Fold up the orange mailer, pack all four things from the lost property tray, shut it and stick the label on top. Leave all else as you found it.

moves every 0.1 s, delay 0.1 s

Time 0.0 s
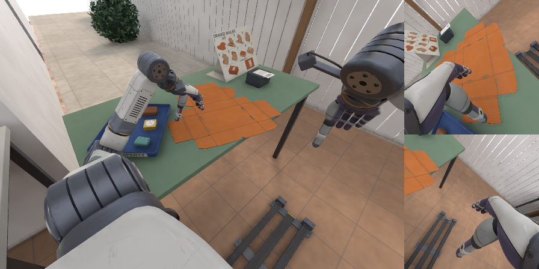C543 R580569326500600500575500566096t515488623i521606624m504606625r487607622l472604602e607537242 L489592380500600500424500435096t515512623i521394624m504394625r487393622l472396602e424602330 E549543

hold
L501500500
L504499499
L510499496499501499500
L518497493e509500507
L525496490498501498500e513500510
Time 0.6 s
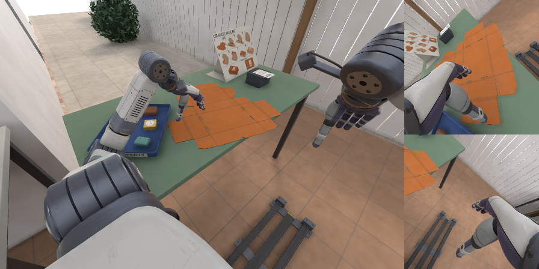C543 R580569326500600500575500566096t515488623i521606624m504606625r487607622l472604602e607537242 L491592379500600500424500435096t515512623i521394624m504394625r487393622l472396602e426601332 E549543

L532494487498502498500e516499513
L536493483498502497500e518496514
L540492479498503497500e520495516
L542491475498503498500e522493517
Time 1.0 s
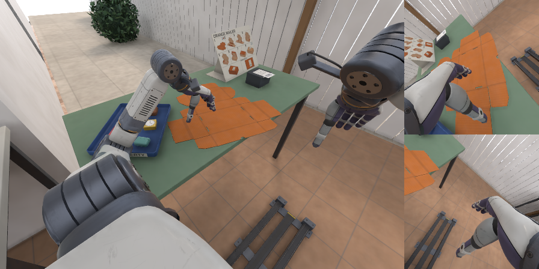C543 R580569326500600500575500566096t515488623i521606624m504606625r487607622l472604602e607537242 L504590374503600497423501437096t515512623i521394624m504394625r487393622l472396602e432600337 E549543

L543489472498503498500
L541488470498502498500
L540488467e525485520
L537489466499501500500e523481520
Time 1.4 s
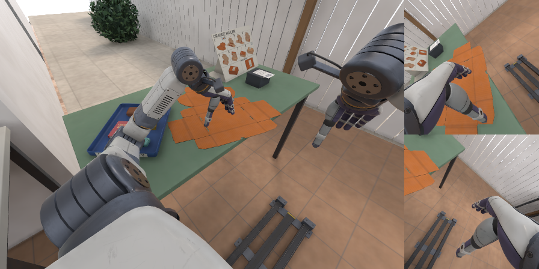C543 R580569326500600500575500566096t515488623i521606624m504606625r487607622l472604602e607538242 L520586363505600495421501439096t515512623i521394624m504394625r487393622l472396602e442595345 E549543

L533490466e522478519
L528491467e522478516
L523493468501500501500e519478515
L519495471501499501500e518476513
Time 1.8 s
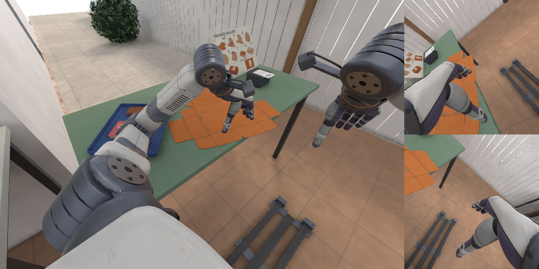C543 R580569326500600500575500566096t515488623i521606624m504606625r487607622l472604602e607537242 L531582351504600494420500440096t515512623i521394624m504394625r487393622l472396602e448589350 E549543

L515497474502498502500e513475513
L511498477502497501500e513476510
L508499481502497501500e511478508
L505499484501497501500e507480507
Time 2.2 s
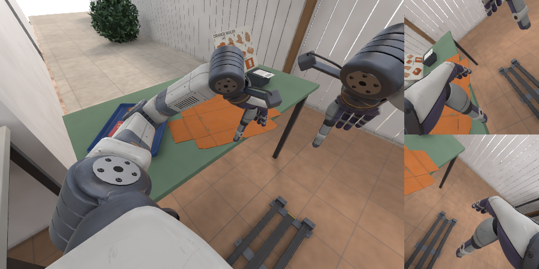C543 R579569326500600500575500566096t515488623i521606624m504606625r487607622l472604602e607537242 L538581340502600498422500437096t515512623i521394624m504394625r487393622l472396602e455578356 E549543

L503500488501498501500e505482505
L502501491501498501500e503485504
L501501493501498501500e503489503
Le503493501
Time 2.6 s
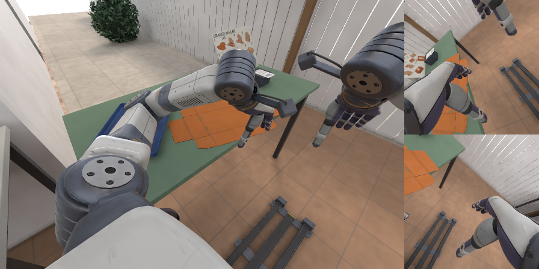C543 R580568326500600500575500566096t515488623i521606624m504606625r487607622l472604602e607537242 L539581336500600499424500435096t515512623i521394624m504394625r487393622l472396602e457572358 E549543

L500500498
hold
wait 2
R500499500 L500499500
R500495500e500495500 L500495500e500495500
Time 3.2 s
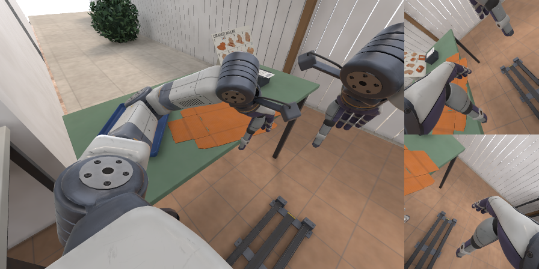C543 R580569326500600500575500566096t515488623i521606624m504606625r487607622l472604602e607537242 L539581335500600499425500434096t515512623i521394624m504394625r487393622l472396602e457571358 E549543

R500489500e500489500 L500489500e500488500
R500481500e500481500 L500481500501500500500e500480500
R500475500e500476500 L500475500e501476500
R500469500e499472500 L500469500e503472501
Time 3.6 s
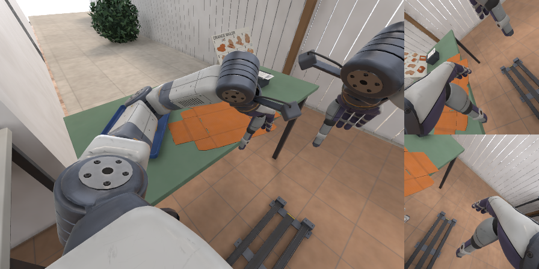C543 R580568326500600500575500566096t515488623i521606624m504606625r487607622l472604602e607537242 L539581335500600500425500434096t515512623i521394624m504394625r487393622l472396602e458571358 E549543

R500472500e499474500 L500472500e502475501
R500476500e500477500 L500476500e500477500
R500478500e500477500 L500478500e500477500
R500478500e500478500 L500478500e499478500
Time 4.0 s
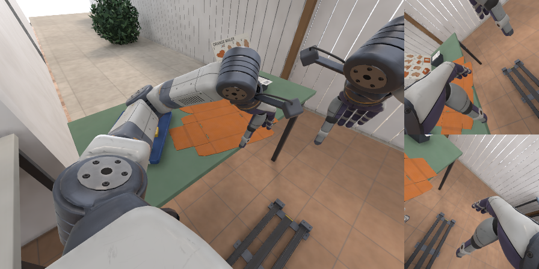C543 R580567326500600500575500566096t515488623i521606624m504606625r487607622l472604602e607535242 L539579335500600500425500434096t515512623i521394624m504394625r487393622l472396602e458569358 E549543

R500478500e500478500 L500478500e500478500
R500479500e500479500 L500478500e499478500
R500478500e500478500 L500478500e500478500
R500478500e500478500 L500478500e500478500
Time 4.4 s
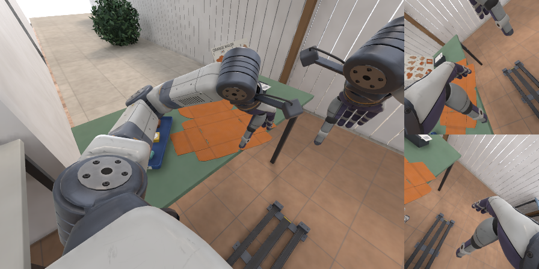C543 R580567326500600500575500566096t515488623i521606624m504606625r487607622l472604602e607536243 L539579335500600500424500434096t515512623i521394624m504394625r487393622l472396602e458569358 E549543

R500478500e500478500 L500478500e500478500
R500478500e500478500 L500478500e499478500
R500482500e501479500 L500482500e498479499
R500488500e501484500 L500488500e496484499
